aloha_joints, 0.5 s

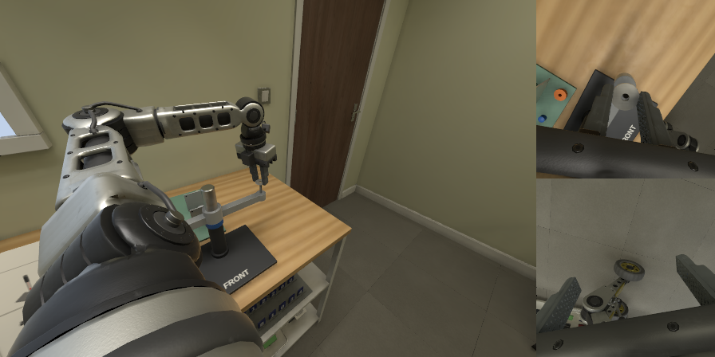R joints 91 135 -123 122 -109 63 -128, 100 -500 791, 0 0 -100, -87 -50 0, 110. L joints 39 102 -33 108 96 -84 -149, 351 488 1012, 16 6 -98, 33 -95 0, 28. Torso joints 396. Base. Head 55 30. Camera 92 74 1294, 50 71 -50, 82 -57 0
[0.679, 1.776, -0.581, 1.893, 1.668, -1.472, -2.603, 0.26, 1.583, 2.355, -2.149, 2.131, -1.909, 1.102, -2.235, 1.00, 0.396, 0.000, 0.000, 0.000, 0.960, 0.522]

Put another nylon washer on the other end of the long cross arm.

[0.672, 1.778, -0.603, 1.898, 1.660, -1.445, -2.600, 0.00, 1.583, 2.355, -2.149, 2.131, -1.909, 1.102, -2.235, 1.00, 0.396, 0.000, 0.000, 0.000, 0.960, 0.522]
